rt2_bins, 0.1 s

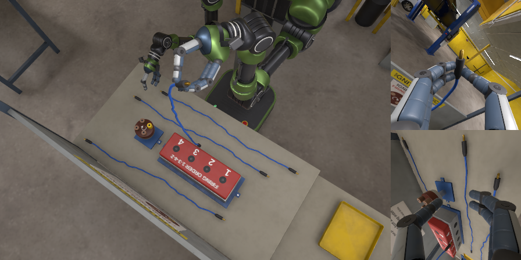R 508 -309 995, 54 11 -83, -84 3 -54, 50, tips 0 -34 145, 12 33 146, -12 33 147. L 697 139 1773, 100 0 -1, 1 -72 69, 8, tips 0 18 143, 12 -8 146, -12 -7 146. Base. Camera 901 351 2313, -23 -23 -95, -57 82 -6

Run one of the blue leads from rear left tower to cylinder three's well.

0 131 142 127 142 117 129 154 128 128 128 128 128 128 128 128 128 128 128 128 128 128 128 255 128 128 128 128 128 128 128 128 128 128 128 128
